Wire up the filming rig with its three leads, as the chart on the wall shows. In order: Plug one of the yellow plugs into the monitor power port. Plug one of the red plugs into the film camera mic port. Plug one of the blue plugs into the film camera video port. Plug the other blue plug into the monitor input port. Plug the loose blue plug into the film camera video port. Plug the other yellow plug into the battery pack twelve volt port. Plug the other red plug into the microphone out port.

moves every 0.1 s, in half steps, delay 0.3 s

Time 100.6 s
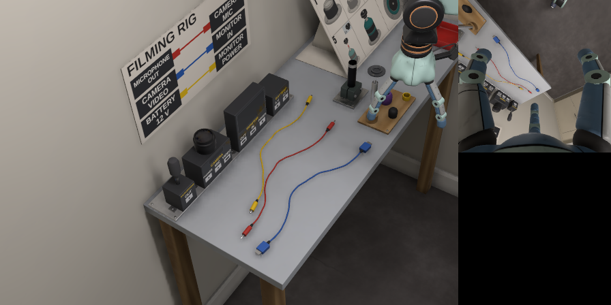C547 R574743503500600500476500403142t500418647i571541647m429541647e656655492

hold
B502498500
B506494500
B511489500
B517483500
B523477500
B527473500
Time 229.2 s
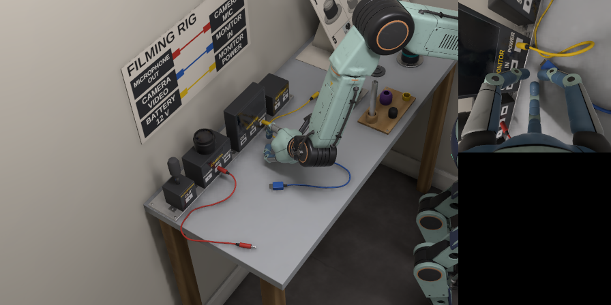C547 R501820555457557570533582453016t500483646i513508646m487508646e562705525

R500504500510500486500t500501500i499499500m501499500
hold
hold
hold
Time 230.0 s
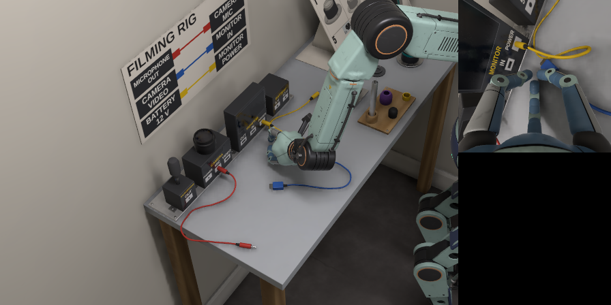C547 R502821555461557573540581458010t500487647i511506647m488507647e561707524

R513498508498508504500t500520488i476486481m524486481
R512500507503506498500t500515492i482489487m518490487
R511502505508504490500t500496501i504502502m497502502
R504504502513506479500t500497501i502501501m498501501
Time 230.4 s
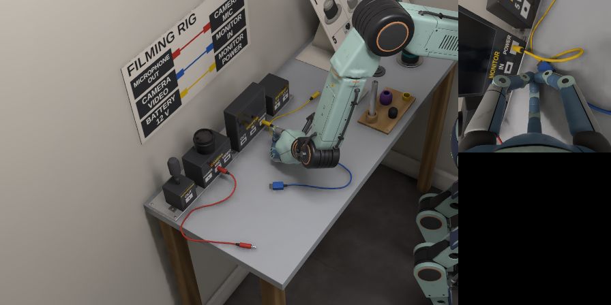C547 R505820556462557573536582455000t500493644i505503643m494503643e561706525

R500504500518506473500i502501501
R500502500512504485500i501501501m499501501
R501500502502504499500t500496501i504503502m496503502
R505498504496502508500t500494501i506504502m495504502
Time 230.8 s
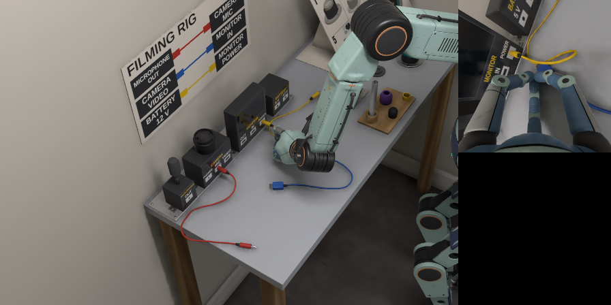C547 R506821557472554579545580461002t500490645i507504644m492504644e560710523

R506498506493500512500t500493501i508505501m493504501
R506498506490500517500i506504501m495503501
R506500506486500522500t500496500i506503501m496503500
R506502506482500527500i503502501
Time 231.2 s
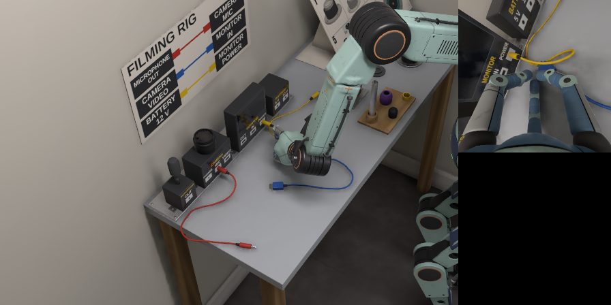C547 R507821558471554579541581459013t500485646i512507646m488507646e560709524

R507502507480500531500
R506504506480500528500m499500500
R503508505482500524500i504505502
R501508504490500514500i505508503
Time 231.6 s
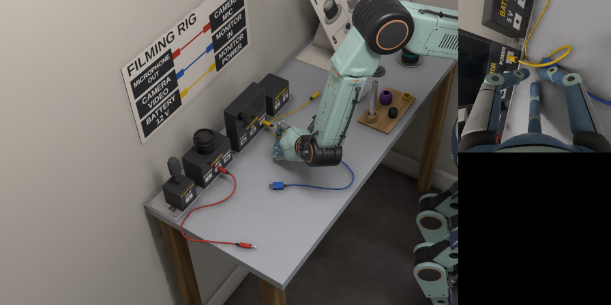C547 R508821558459558570523581447019t500481646i514505645m484510646e562704527

Ri506509504
Ri507511504
Ri508512505
R498506501i509513505
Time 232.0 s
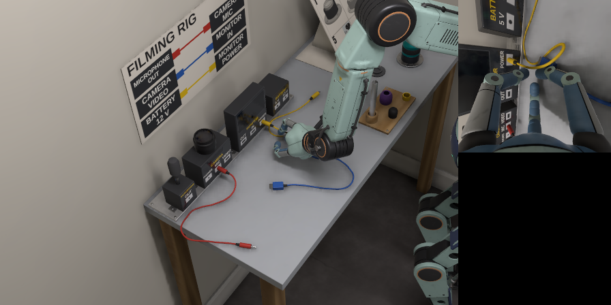C547 R508821558454558567516580442019t500481646i514502644m484509646e563702528

R497504499507490493500i509514505
R497502495513480484500i510515505
R492502488513480484500i509516505
R488504482511482488500i508516504
R486506476507484493500
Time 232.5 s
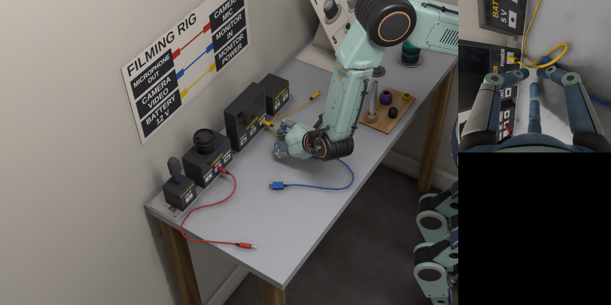C547 R508820558452558566527581449021t500481646i517506646m484509646e563702528

R484506472502486496500i503515503
R481506472500484500500i502514502
R480500475500482500500i498500499
R482502474500482500500i495498499
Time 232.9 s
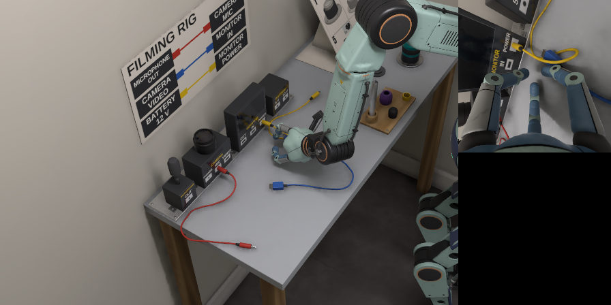C547 R504821552448557563537582456028t500481646i522517649m484509646e563703526

R483502475498482501500i494497498
R489500483498486501500i495496498
R496496493500492500500i497495498
R499490498i499496499
